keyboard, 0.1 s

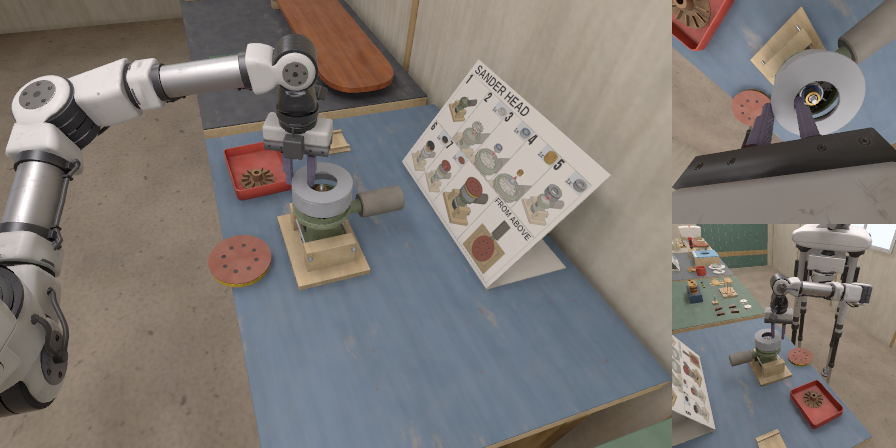R -53 527 616, 0 100 0, 99 0 -16, 30. Base. Camera 1512, 2 73 69, 100 -3 0

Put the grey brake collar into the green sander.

> a1 f5 x30
